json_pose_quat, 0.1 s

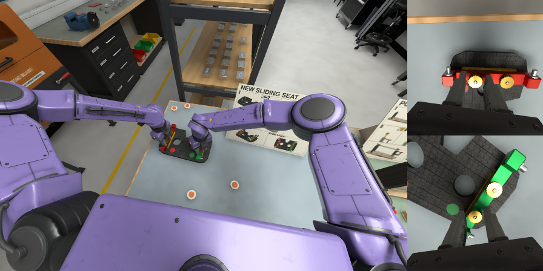R 418 74 54, 0 0 -100, 59 -81 0, 34. L 439 262 53, 1 0 -100, 97 -25 1, 34. Base. Head 9 58. Camera 118 11 675, 52 8 -85, 16 -99 0
{"right": {"position": [0.418, 0.074, 0.054], "rotation": [0.002, -0.950, -0.312, -0.001], "gripper": 0.034}, "left": {"position": [0.439, 0.262, 0.053], "rotation": [0.003, 0.791, 0.612, 0.002], "gripper": 0.034}, "base": [0.000, 0.000, 0.000], "head": [0.157, 1.014]}

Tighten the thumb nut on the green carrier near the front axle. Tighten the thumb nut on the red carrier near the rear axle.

{"right": {"rotation": [0.001, -0.807, -0.590, -0.004]}, "left": {"rotation": [0.002, 0.563, 0.827, 0.003]}}
